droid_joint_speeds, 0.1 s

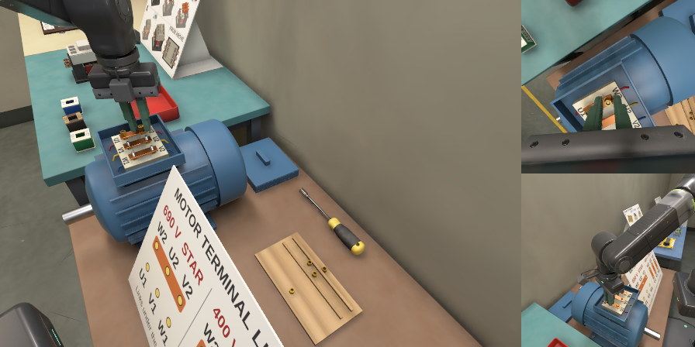R joints -40 36 87 0 58 170, 478 262 256, 0 0 -100, 77 -64 0, 16. Torso joints 496. Base. Camera 270 -278 629, 52 49 -70, 69 -72 1

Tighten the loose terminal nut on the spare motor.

[0.00, -0.01, 0.00, 0.00, 0.01, 0.00, 0.77, 0.000, 0.000, 0.000, 0.00]
